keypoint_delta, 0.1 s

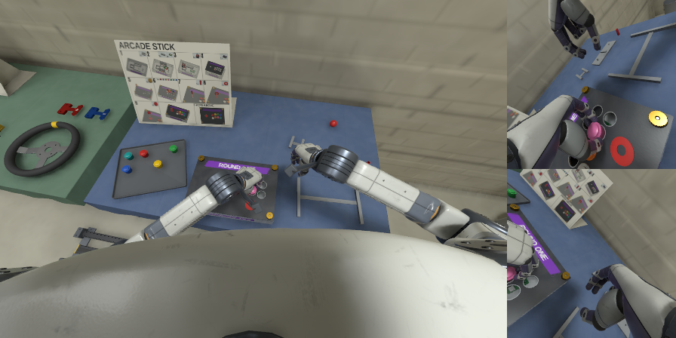R 157 567 309, 0 100 0, -20 0 98, 32, tips 15 23 124, 24 70 125, 6 71 125, -10 40 66, -21 39 59. L -4 644 259, 0 100 0, -62 0 -78, 27, tips 15 -25 124, 24 -66 126, 6 -67 125, -10 -43 56, -22 -42 51. Base. Head -3 62. Camera 729, 0 88 47, 100 0 0

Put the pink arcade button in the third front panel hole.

R500500500499500505501500496t500500500i500500500m500500499r500500500l500500500 L500509500509500512491500488t502485497i499508498m500505498r500500500l501501501 B500500500
